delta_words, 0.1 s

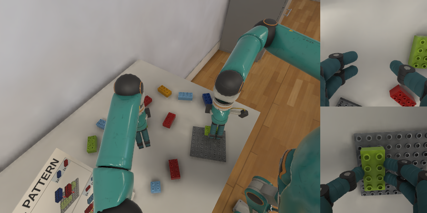R 170 592 347, 1 100 -3, -19 -2 -98, 25, tips 0 -21 144, 12 21 146, -12 21 146. L -93 565 313, 2 100 -4, -26 5 97, 46, tips 0 32 145, 12 -30 147, -12 -30 147. Base. Camera 640, -4 79 62, 100 5 0

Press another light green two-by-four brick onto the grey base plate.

R right 0 tipaway 0 close 15t500524489i500482494m500482494 L left 17 down 3 away 53 tipaway 1 open 1t500500500i500500500m500500500
